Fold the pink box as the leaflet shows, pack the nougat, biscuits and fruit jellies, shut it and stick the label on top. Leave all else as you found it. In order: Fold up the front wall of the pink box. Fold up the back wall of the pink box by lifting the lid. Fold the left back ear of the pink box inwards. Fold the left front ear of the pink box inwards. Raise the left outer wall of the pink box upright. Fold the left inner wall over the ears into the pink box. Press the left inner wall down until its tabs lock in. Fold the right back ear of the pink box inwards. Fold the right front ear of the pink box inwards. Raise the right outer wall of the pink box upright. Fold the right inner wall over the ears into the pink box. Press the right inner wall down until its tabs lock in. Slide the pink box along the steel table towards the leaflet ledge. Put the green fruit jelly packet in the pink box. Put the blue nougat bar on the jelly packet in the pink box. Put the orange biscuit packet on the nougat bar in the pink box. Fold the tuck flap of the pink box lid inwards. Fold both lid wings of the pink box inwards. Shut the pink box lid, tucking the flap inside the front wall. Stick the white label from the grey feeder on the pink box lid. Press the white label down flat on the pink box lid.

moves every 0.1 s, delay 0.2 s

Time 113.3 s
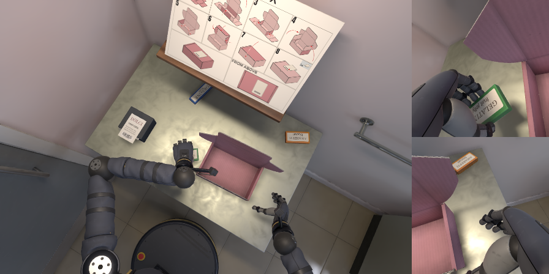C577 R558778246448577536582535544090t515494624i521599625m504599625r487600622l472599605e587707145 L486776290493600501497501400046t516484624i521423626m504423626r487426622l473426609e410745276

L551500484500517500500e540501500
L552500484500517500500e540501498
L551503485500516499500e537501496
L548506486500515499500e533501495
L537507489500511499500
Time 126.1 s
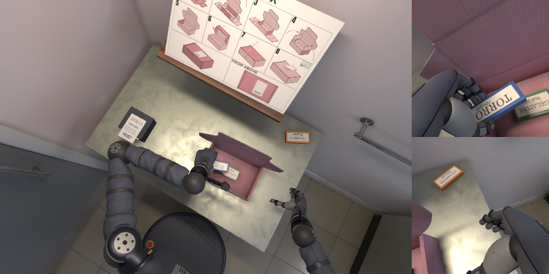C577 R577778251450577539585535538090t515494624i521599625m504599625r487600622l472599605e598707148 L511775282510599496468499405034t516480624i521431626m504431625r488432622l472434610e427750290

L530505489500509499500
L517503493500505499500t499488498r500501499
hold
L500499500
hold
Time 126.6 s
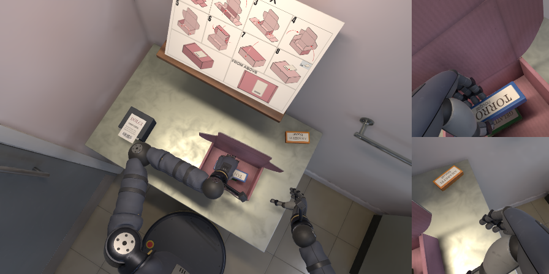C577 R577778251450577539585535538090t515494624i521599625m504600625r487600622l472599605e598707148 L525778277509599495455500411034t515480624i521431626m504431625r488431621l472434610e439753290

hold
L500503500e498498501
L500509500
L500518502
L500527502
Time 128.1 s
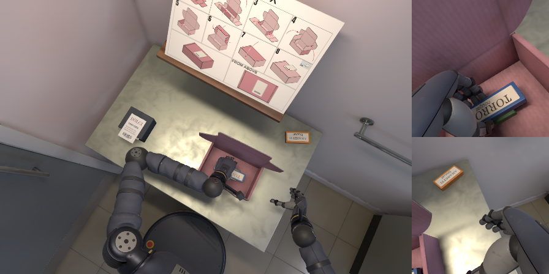C577 R577778251450577539585535538090t515494624i521599625m504600625r487600622l472599605e598707148 L526797278510599495455500411034t515480624i521431626m504431625r488431622l472434610e434761286

R500500500t500501500i500498500l500503499 Lt500489498i499506499
R502500501500498498500t500506500i500494500m500495500r500496500l501498501 L500500500t500495499i500503499m500502499r500501500
R505500503499495496500i500494500l501495503 Lt500501500i500499500m500499500r500499500
R508499506499491494500t500505500i500494500r500496500 L500499500t500502500i500498500m500498500r500498500l500498500
R511499509499488491500t500504500i500496500m500495500r500496500l500497501 L500497500t500502500i500497500m500497500r500497500l500496500
R513499511498486489500i500498500m500499500r500495500l500497501 L500493500t500503500i500496500m500496500r500496500l500495500
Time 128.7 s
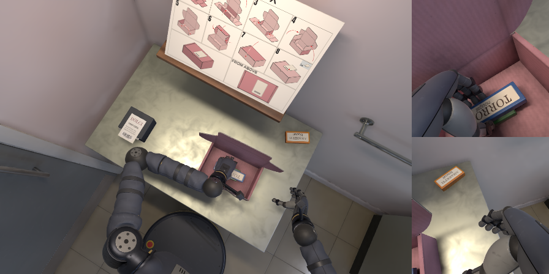C577 R579778253452580535584531545079t515500624i521593625m504595625r487596622l473595607e597707150 L526797278510599495455500411038t515482625i521429626m504430625r487430622l472434610e434761286

R513499511498485489500t500507501i500496501m500498500 L500489499t500506500i500492500m500493500r500492500l500488500e502492504
R513500511498484489500t500502500i500499500r500497500 L499479498t500503500m500494500l500488500
R514500510498485488500t499500500m500497500 L497470498500501500500t501500500i500496500
R514499510498485488500t500498500i500501500m500498500 L494465499500503498500t500498500
R513499510498485488500i500501500e496497512 L489464500499505495500
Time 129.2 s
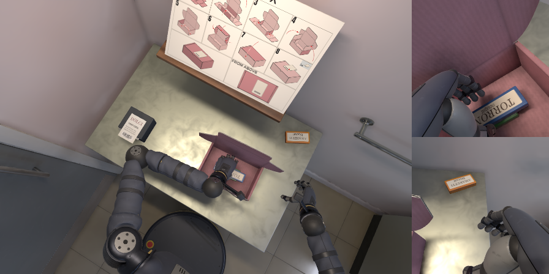C577 R587779258462591519573517566071t515505625i521589625m504592625r488591622l473589609e596706156 L525788278510599495455500411050t515487624i521421626m504422625r487422622l472420610e435756288

R512499510499485488500 L483468502499507493500
R512499511499484489500 L481474503499509491500
R512500511498484489500 L485483502498507493500
R513500510498485488500 L491491501499504496500
R514500509498485488500 L496496501500502498500
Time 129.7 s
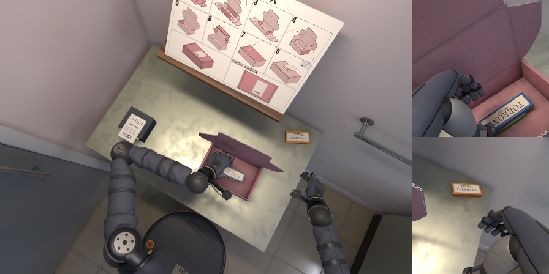C577 R594779263479597507553506585072t515503625i521590625m504591625r488591622l473589609e594707162 L518772279521597491444505417048t515485625i521421626m504422625r487421622l472419610e420749290

R514500510498485489500
R513500510498485489500
R512500510498485488500
R512500509499485489500
R511501508499486490500
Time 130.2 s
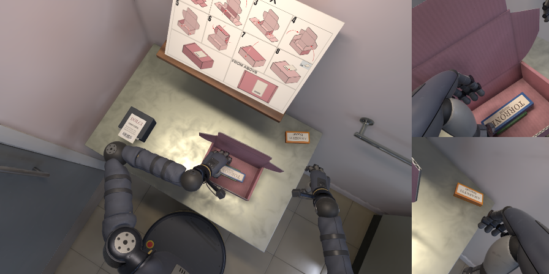C577 R603779268499600499527501596072t515503625i521590625m504591625r488591622l473589609e593710168 L517771279523597491443506418048t515485625i521421626m504422625r487421622l472419610e418748290

R509500506499490492500
R506500504499494495500
R502500502500497497500e498497503
hold
hold
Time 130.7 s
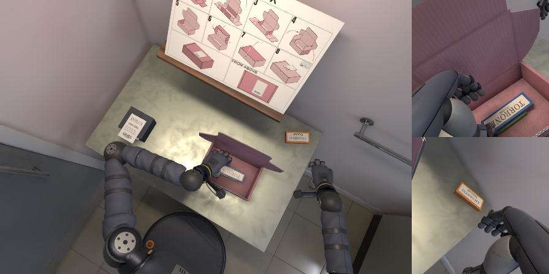C577 R607779271512599499511500599072t515503625i521590625m504591625r488591622l473589609e592712171 L517771279523597491443506418048t515485625i521421626m504422625r487421622l472419610e418748290

hold
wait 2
R501500499
R502500498 L499500500 B500500502
R502500497 L498500500 B500500505
R502499496500501500500 L496500501500499500500 B500500508
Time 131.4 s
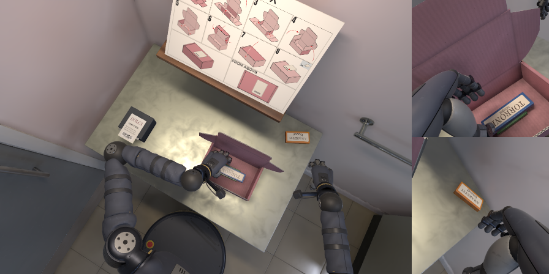C577 R607779271512599499511500599072t515503625i521590625m504591625r488591622l473589609e592712170 L517771279523597491443506418048t515485625i521421626m504422625r487421622l472419610e418748289

R503499496 L495500502 B500500510
R504500494500501500500 L495500502500499500500 B500500512
R507500491500502500500 L496500502 B500500514
R509500488500503500500 L497500501500499500500 B500500516
R511500486500503500500 L497499501 B500500517
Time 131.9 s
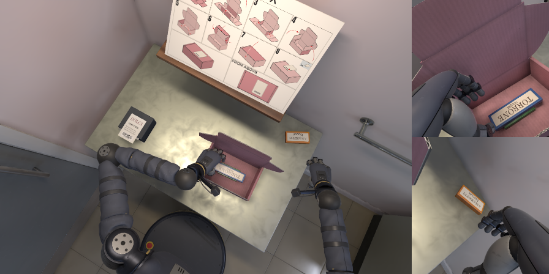C577 R605779274512599499509500600072t515503625i521590625m504591625r488591622l473589609e593711173 L510771282523597492448505415048t515485625i521421626m504422625r487421622l472419610e410748287

R512500484500503500500 L496499501500499500500 B500500519
R513500483500503500500 L496500501 B500500520
R514500482499503500500 L497500500500499500500 B500500521
R516500481499504500500e506496483 L498500500 B500500522
R516500480500504500500e506494482 L498500501 B500500523
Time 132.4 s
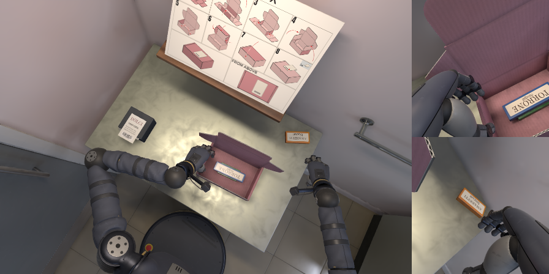C577 R604779275512599499508500600072t515503625i521590625m504591625r488591622l473589609e595711174 L499771285524597494456505411048t515485625i521421626m504422625r487421622l472419610e399747282

R516499479500504500500 L498500501 B500500523
R517500477500505500500 B500500523
R518500477500505500500 B500500524
R519500477500505500500 B500500523
R518500478500504500500 B500500522
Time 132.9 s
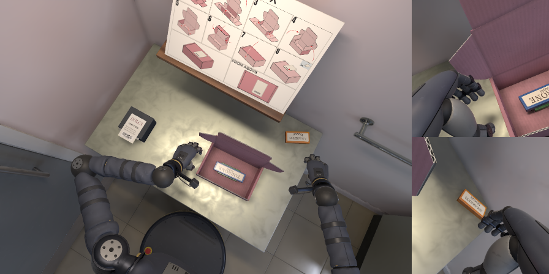C577 R603779276513599500507500600072t515503625i521590625m504591625r488591622l473589609e598709175 L487771288524597496464505407048t515485625i521421626m504422625r487421622l472419610e388747276

R518500478500504501500e506497480 B500500521
R517500478499505501500 L501500499 B500500520
R516499479499505500500 L502500499 B500500519
R516500480500504500500 L503500499 B500500518
R515500482500503500500 L503500500500501500500 B500500516
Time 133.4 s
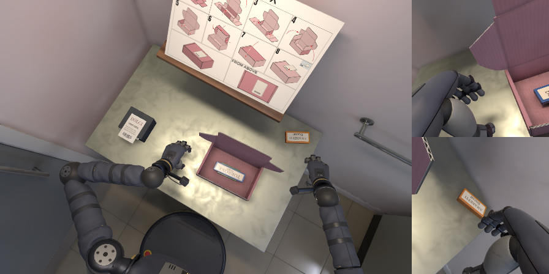C577 R604779275512599499508500600072t515503625i521590625m504591625r488591622l473589609e601708175 L477771289525597498472505404048t515485625i521421626m504422625r487421622l472419610e380747269

R514500483500503500500 L503500500 B500500513
R512500485500503500500 L504500500 B500500511
R511500486500503500500 L505500499500501500500 B500500509
R509500488500502500500 L504500499 B500500507
R507500491500502500500 L504500500500501500500 B500500505
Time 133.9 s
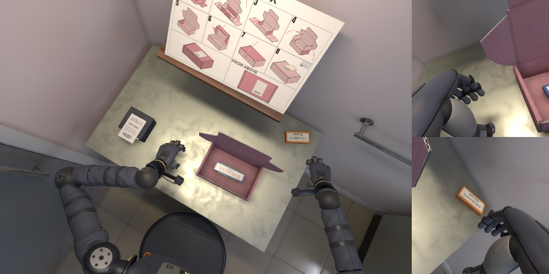C577 R606779273512599499509500600072t515503625i521590625m504591625r488591622l473589609e603710172 L473771290525597499475505403048t515485625i521421626m504422625r487421622l472419610e376748266

R505500493 L504500500
R504500494500501500500 L505500500500501500500
R504500495500501500500 L504500500500501500500
R503500497 L503500500
hold
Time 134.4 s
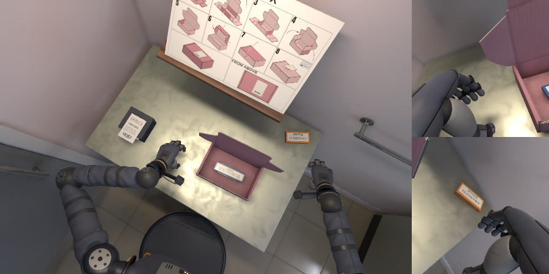C577 R608779271512599499511500599072t515503625i521590625m504591625r488591622l473589609e603710170 L474771290525597499474505404048t515485625i521421626m504422625r487421622l472419610e377749266

hold
R502501507
R505502515500499500500
R508505527
R510507537500498500500
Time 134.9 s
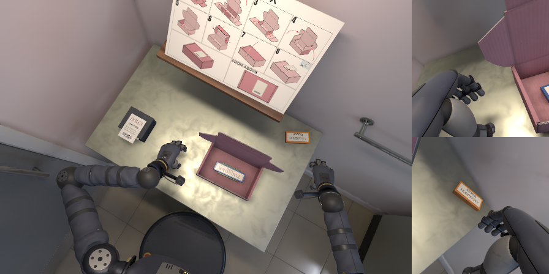C577 R609780273512599499510500599072t515503625i521590625m504591625r488591622l473589609e603711172 L475771290525597499474506404048t515485625i521421626m504422625r487421622l472419610e378749267

R506509543
R500511546500498499500
R493513546501498499500e478513548
R487515545501498500500
R484514543
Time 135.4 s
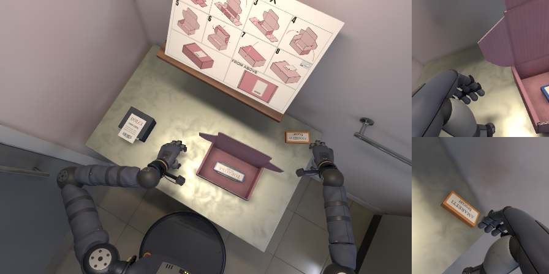C577 R611785296512599499507500600072t515503625i521590625m504591625r488591622l473589609e595717196 L475771290525597499474505404048t515485625i521421626m504422625r487421622l472419610e378749267

R485513539500498499500
R488510529
R492507518
R497502508
hold
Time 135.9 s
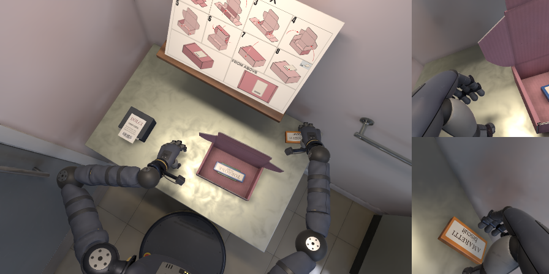C577 R604792314512599499504500600072t515503625i521590625m504591625r488591622l473589609e580727215 L475772290525597499474505404048t515485625i521421626m504422625r487421622l472419610e378749267

hold
hold
R500504503t500502500i500496500m500496500r500496500l499497500
R500508505500499500500t500503500i500495500m500495500r500495500l499497500
R500514505i500495500m500495500l499498500
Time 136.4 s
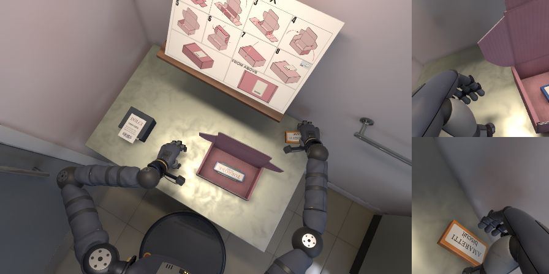C577 R604792315512599500504500600071t515504625i521589625m504590625r488590622l473588609e579728216 L475771290525597499474505404048t515485625i521421626m504422625r487421622l472419610e378749267

R500517505t500503500i500495500m500495500r500495500l499501499
R500518503t500503500i500495500m500495500r500495500l499503498
R500515501i500495500m500495500r500495500l499503498
R500510500t500503500i500495500m500495500r500495500l499508498
R500505500t500503500i500495500m500495500r500495500
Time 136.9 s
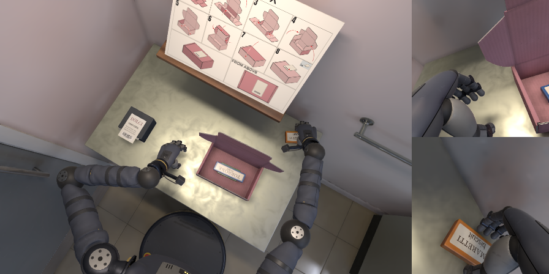C577 R604801317512599500504500600059t515508625i521581625m504582626r488582622l473582611e572736221 L475772290525597499474505404048t515485625i521421626m504422625r487421622l472419610e378749267

Rt500503500i500495500m500495500r500495500
Rt500504500i500495500m500495500r500495500
R500500500t500499500i500499500m500494500r500495500
Rt500502500i500499500m500499500r500495500
Rt500507499i500498499m500500499r500499500
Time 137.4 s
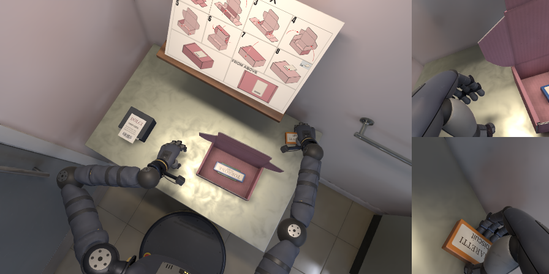C577 R604802317512599500504500600051t515509625i521576625m504575626r488575622l472590609e571737221 L475772290525597499474505404048t515485625i521421626m504422625r487421622l472419610e378749267

Rt500511499i500496499r500499500
Rm500499499
Ri500494500m500496500
hold
Rr500498499
R500499500t499509499
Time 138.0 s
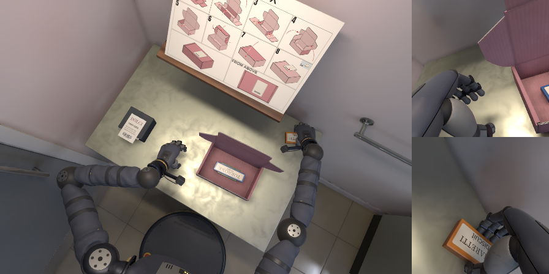C577 R604802317512599500504500600048t516512624i521575625m504575626r487574622l472590609e571737221 L475772290525597499474505404048t515485625i521421626m504422625r487421622l472419610e378749267

R500495500
R501488498
R504481491
R507476482500501500500e534471473
R511474469500503500500
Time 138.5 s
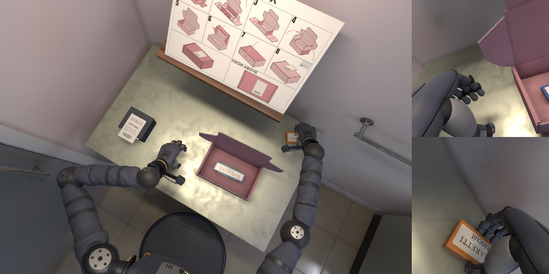C577 R604798316512599500504500600048t515512624i521574626m504575626r487574621l472590609e576733218 L475772290525597499474505404048t515485625i521421626m504422625r487421622l472419610e378749267

R514476458500504500500
R514477453500504500500
R510477453500504501500
R502477454500504501500e522474453
R493477455499504501500e517476454
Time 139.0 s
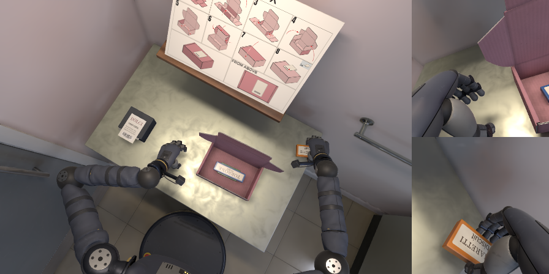C577 R611784294513599500511499599048t515512624i521574626m504575626r487574621l472590609e596715194 L475772290525597499474505404048t515485625i521421626m504422625r487421622l472419610e378749267

R484480455499504500500e514483454
R478485454499504500500e512493455
R474491454499504500500e510501457
R473495455499504500500
R469498458500504500500
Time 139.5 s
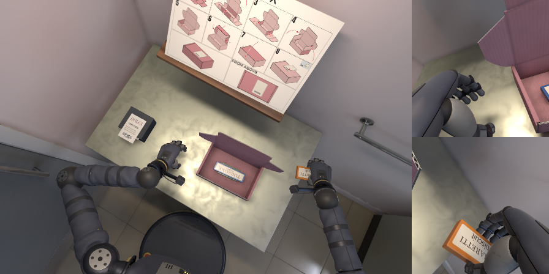C577 R602776269512599499519499598048t515512624i521574626m504575626r487574621l472590609e603709168 L475772290525597499474505404048t515485625i521421626m504422625r487421622l472419610e378749267

R464499461500504500500
R458499469499504500500
R454500477499505500500e499497502
R450500488499505500500e498490518
R448500499499504500500e495488536
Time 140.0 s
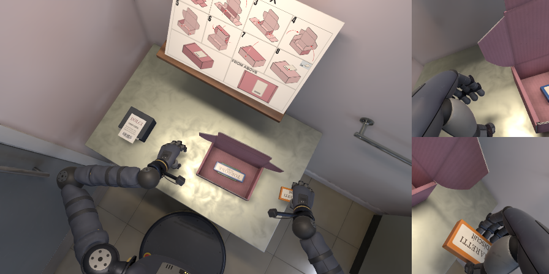C577 R581775250512599498527499596048t515512624i521574626m504575626r487574621l472590609e605711156 L475771290525597499474505404048t515485625i521421626m504422625r487421622l472419610e378749267

R448500510499504500500e492487549
R450500518499505501500e485486559
R452500525499505501500e479488562
R454500530500504500500e474491561
R456500532500504500500e469494558
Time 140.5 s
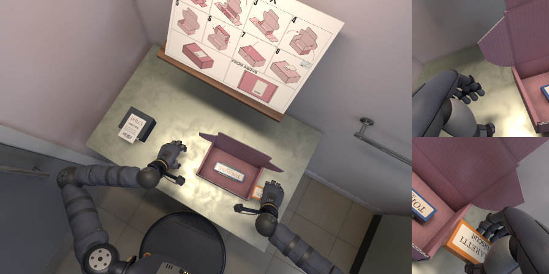C577 R554775256512599496535500594048t515512624i521574626m504575626r487574621l472590609e598704183 L475772290525597499474505404048t515485625i521421626m504422625r487421622l472419610e378749267

R457500533500504500500e465496554
R459503533500504500500e463501549
R461506532501504500500e464505543
R469506525501504501500e470506532
R480504516
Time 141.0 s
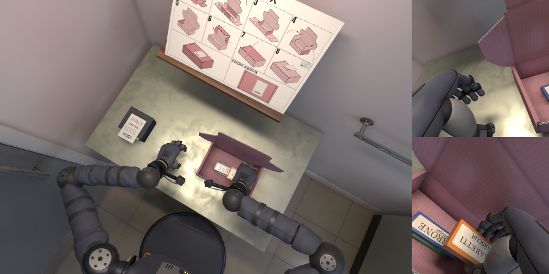C577 R531777274512599495543500590048t515512624i521574626m504575626r487574621l472590609e580703212 L475771290525597499474505404048t515485625i521421626m504422625r487421622l472419610e378749267

R491502508
R497500502
hold
hold
R502507500i499495499m501497499r501500500
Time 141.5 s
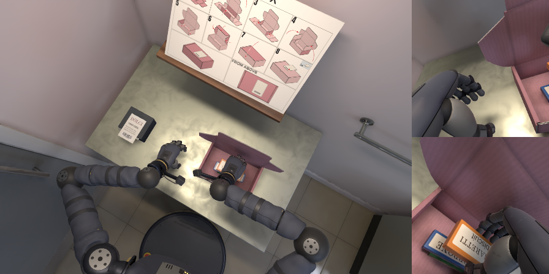C577 R525778279511599495544500590048t515512624i521574626m504575626r487574621l472590609e574704218 L475771290525597499474505404048t515485625i521421626m504422625r487421622l472419610e378749267

R503516501
R503524502
R503527502
R502524500e496512505
R500517500
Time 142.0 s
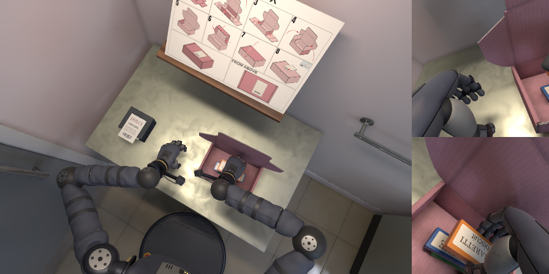C577 R526787279511599495544500590048t515512624i521574625m504575626r488575621l472590609e574710219 L475772290525597499474505404048t515485625i521421626m504422625r487421622l472419610e378749267

R500510500
R500506499
R500503499
hold
hold
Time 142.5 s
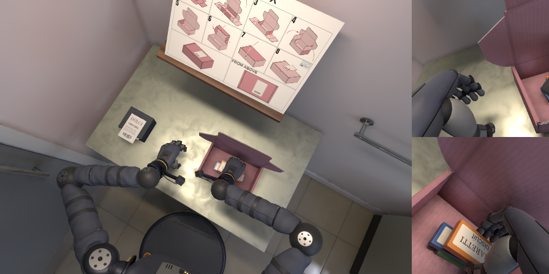C577 R526793279511599495544500590048t515512624i521574625m505575626r488575621l472590609e574713220 L475772290525597499474505404048t515485625i521421626m504422625r487421622l472419610e378749267

hold
hold
R500499500500501499500
hold
R500499500500500500500
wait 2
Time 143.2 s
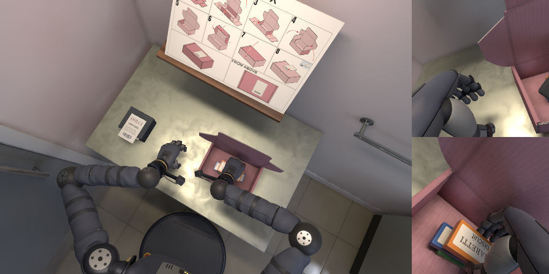C577 R526793279511599495545500589048t515512624i521574625m504575626r488575621l472590609e573713220 L475772290525597499474505404048t515485625i521421626m504422625r487421622l472419610e378749267

R500500500
Rt500504500i500498500m500499500
Rt501500500i500499500m500499500
Rt500498500i500502500m500502500r500502500l500501499
Rt500497500i500503500m500503500r500503500l500503499
Rt500497500i500504500m500504500r500505500l500504498
Rt500495500i500509500m500509500r500509500l499507497
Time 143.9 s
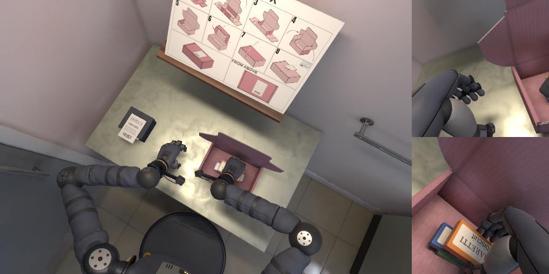C577 R526793279511599495545500589051t515509624i521576626m504576626r488575621l473590609e573713220 L475772290525597499474505404048t515485625i521421626m504422625r487421622l472419610e378749267

Rt500498500r500508500l500504499
Rt500501500l500502499
Rr499502500l500499500
Rl500496502
Rl500495502
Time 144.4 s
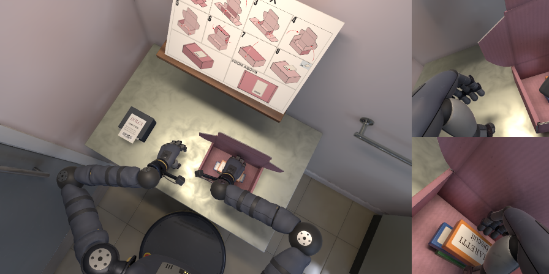C577 R526793279511599495545500589063t515507624i521585626m504585626r488585621l473594607e573713220 L475772290525597499474505404048t515485625i521421626m504422625r487421622l472419610e378749267

Rl500496501
R500496500
R500491499l500499500
R499484498
R498475497
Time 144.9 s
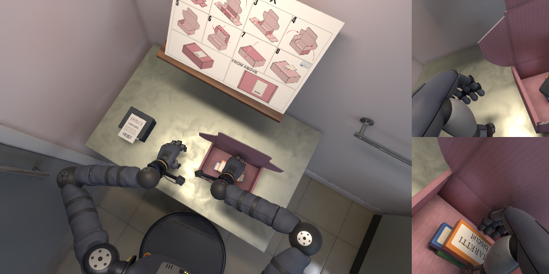C577 R526792279511599495545500589062t515508624i521585626m504585626r487585621l473588609e574712220 L475772290525597499474505404048t515485625i521421626m504422625r487421622l472419610e378749267

R498472497e501482495
R499477497e501483495
R499485497
R500493499
R500499500
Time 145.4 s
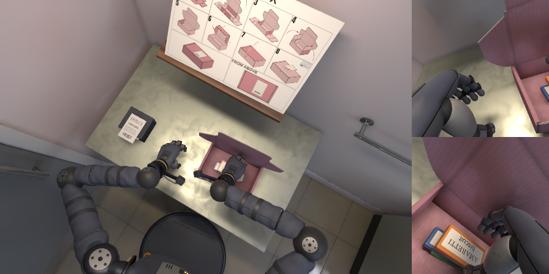C577 R525780278511599495545499589062t515508624i521585626m504585626r487585621l473588609e574705217 L475772290525597499474505404048t515485625i521421626m504422625r487421622l472419610e378749267

hold
hold
hold
R502493496t500496500i500504500m500504500r500505500l500502500 L505493497501501501500t500495500i500505500m500504500r500504500l500503500
R505486492500501501500t500491500i500509500m500509500r500510500l500506498 L512485494502502501500t500488500i500512500m500512500r500512500l500511500
R509482489501503503500l500506498 L521474490504503502500t500495499i500503499m500501499r500506500l500507500
